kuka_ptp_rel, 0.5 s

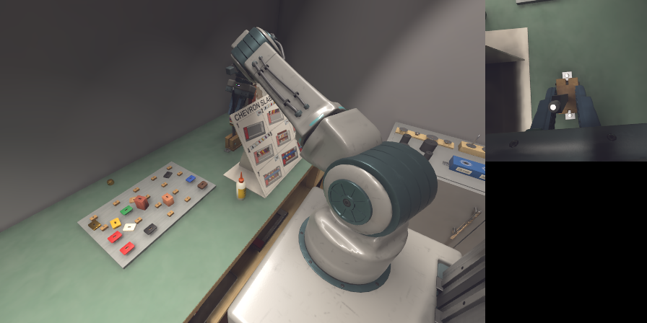R joints 23 71 -46 49 -120 -97 -148, 597 -337 164, 0 47 -88, 100 -1 0, 22. Torso joints 586. Base. Camera 82 300 562, 46 -63 -62, -80 -60 1

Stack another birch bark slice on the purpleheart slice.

PTP_REL {A1 0.09, A2 0.44, A3 0.15, A4 -0.15, A5 0.10, A6 0.32, A7 -0.05}
GRIP(12.4)
